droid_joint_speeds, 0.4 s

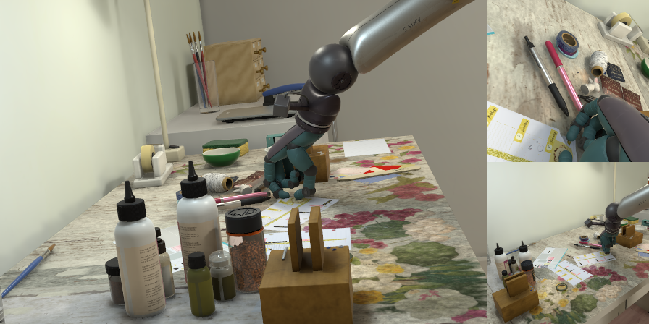R joints -44 77 43 57 99 -39 -119, 393 621 -2, -6 -6 -100, 70 71 -9, 5, tips 18 32 107, 18 61 108, 6 44 74, -10 40 66, -21 39 59. Torso joints 645. Camera -756 688 300, 98 1 -19, -1 -99 -12

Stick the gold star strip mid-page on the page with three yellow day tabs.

[0.01, -0.03, 0.02, 0.01, 0.01, -0.02, -0.01, 0.95, 0.000, -0.001, -0.003, 0.000, 0.000, 0.000, 0.000, 0.000, 0.000, 0.000, 0.000, 0.000, 0.000, 0.000, 0.000, 0.000]
